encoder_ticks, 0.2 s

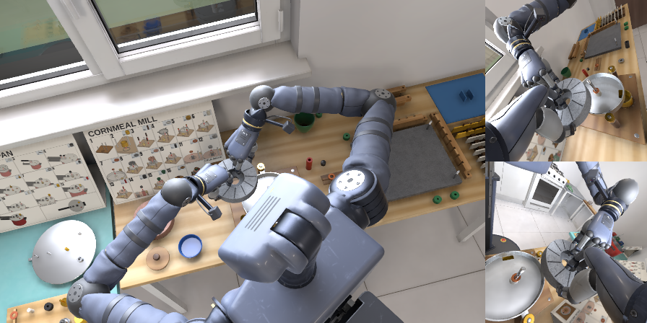R joints 56 62 -57 115 110 -71 -54, 409 -174 238, -1 10 -100, -14 99 10, 19, tips 14 24 124, 15 70 125, 6 45 63, -10 43 56, -22 42 51. L joints 70 26 -77 117 70 -59 7, 395 -78 238, 2 -10 -100, -14 98 -10, 19, tips 15 -23 124, 15 -69 125, 6 -45 63, -10 -43 56, -22 -42 51. Torso joints 749. Base. Camera -67 146 1307, 40 -27 -88, -68 -73 -9
2682,2751,1401,3357,3299,1238,1435,19,14,24,124,15,70,125,6,45,63,-10,43,56,-22,42,51,2843,2340,1167,3378,2846,1379,2127,19,15,-23,124,15,-69,125,6,-45,63,-10,-43,56,-22,-42,51,749,0,0,2048

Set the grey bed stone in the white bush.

2657,2824,1423,3399,3343,1235,1400,4,17,44,119,18,49,119,6,45,63,-10,43,56,-22,42,51,2847,2289,1156,3407,2787,1353,2222,4,18,-46,118,18,-47,118,6,-45,63,-10,-43,56,-22,-42,51,749,0,0,2048
